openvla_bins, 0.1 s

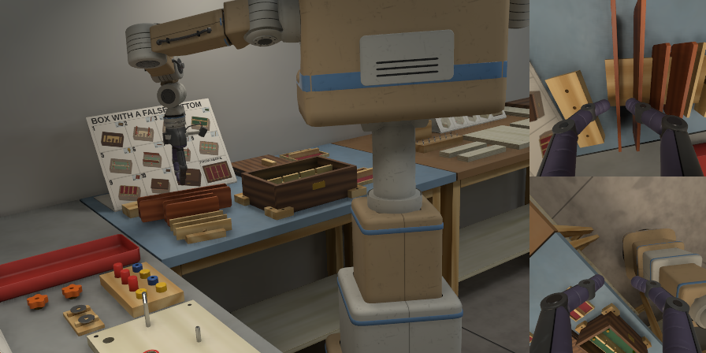R 522 -193 1698, 7 96 27, -13 28 -95, 34, tips 0 -25 146, 0 25 147. L -235 5 1731, 6 96 27, 35 23 -91, 19, tips 0 18 146, 0 -18 147. Base. Camera 1381, -7 -96 -27

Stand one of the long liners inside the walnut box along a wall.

128 128 128 128 128 128 69 128 128 128 128 128 128 129 128 128 128 128 128 39 128 128 128 128 128 128 128 128 128
